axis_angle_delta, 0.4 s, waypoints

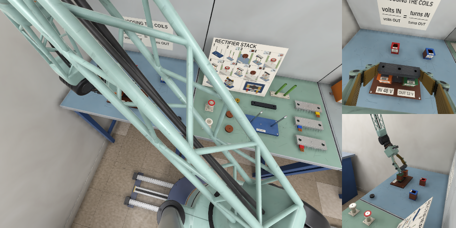R 518 652 152, 64 3 -76, 3 -100 -1, 133. Camera 43 228 816, 46 13 -88, 26 -96 0

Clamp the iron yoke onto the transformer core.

position: -0.2 0.0 -0.3; rotation: -0.26 0.97 0.00 0.8; gripper: 12.0
